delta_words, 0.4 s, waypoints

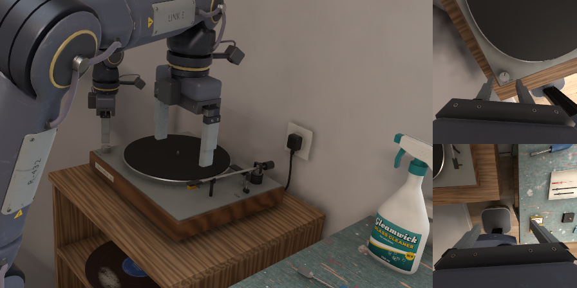R -24 316 731, 0 100 0, 66 0 -75, 110. L -246 516 1213, 0 100 0, 19 0 -98, 48. Camera 633, 4 39 92, 99 -10 0

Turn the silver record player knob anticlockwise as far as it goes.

R right 0 tipaway 0 L right 2 down 28 away 1 tipaway 0
